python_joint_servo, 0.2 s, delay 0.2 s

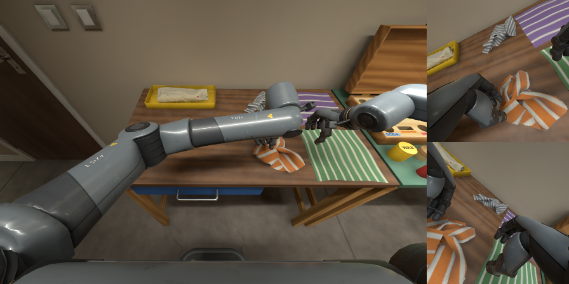R joints 106 107 -125 111 -99 32 -151, 512 -362 972, 1 -1 -100, 100 1 1, 50, tips 17 14 124, 27 79 125, 6 80 124, -16 80 121. L joints 69 5 -66 83 51 -94 101, 493 -203 941, -35 -20 -91, -89 -21 39, 20, tips 16 -29 124, 25 -65 126, 6 -66 126, -14 -66 122. Torso joints 669. Base. Head 0 52. Camera 125 0 1417, 62 0 -79, 0 -100 0
right.servo_j([1.856, 1.864, -2.182, 1.942, -1.725, 0.558, -2.637])
right.gripper.move(0.050)
right.move_thumb(0.017, 0.014, 0.124)
right.move_index(0.027, 0.079, 0.125)
right.move_middle(0.006, 0.080, 0.124)
right.move_ring(-0.016, 0.080, 0.121)
left.servo_j([1.210, 0.083, -1.154, 1.447, 0.889, -1.634, 1.765])
left.gripper.move(0.020)
left.move_thumb(0.016, -0.029, 0.124)
left.move_index(0.025, -0.065, 0.126)
left.move_middle(0.006, -0.066, 0.126)
left.move_ring(-0.014, -0.066, 0.122)
torso.move(0.669)
base.move(0.000, 0.000, 0.000)
head.move(0.002, 0.907)

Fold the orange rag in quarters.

right.servo_j([1.856, 1.865, -2.182, 1.942, -1.725, 0.558, -2.639])
right.move_thumb(0.017, 0.013, 0.124)
right.move_index(0.027, 0.080, 0.125)
right.move_ring(-0.015, 0.080, 0.121)
left.servo_j([1.262, 0.081, -1.315, 1.503, 0.783, -1.670, 1.918])
left.gripper.move(0.044)
left.move_thumb(0.016, -0.015, 0.124)
left.move_index(0.026, -0.077, 0.124)
left.move_middle(0.006, -0.078, 0.125)
left.move_ring(-0.016, -0.078, 0.121)
head.move(0.004, 0.906)
